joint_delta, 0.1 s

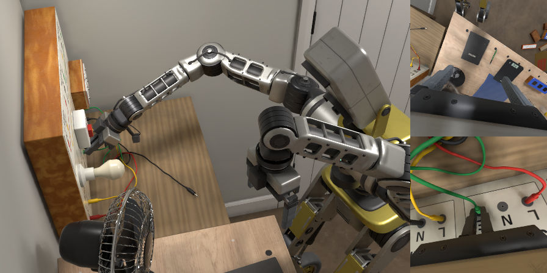R joints 100 64 -120 68 75 -29 37, 619 -537 85, 71 -21 -67, 29 96 0, 11. L joints 151 12 -132 48 -32 115 -153, 434 163 473, 0 0 -100, 0 100 0, 110. Torso joints 358. Base. Camera 870 705 1367, -33 -61 -72, -87 50 -2

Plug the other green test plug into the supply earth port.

R487481504467511516492490 L493494500488499503497500 B500500500
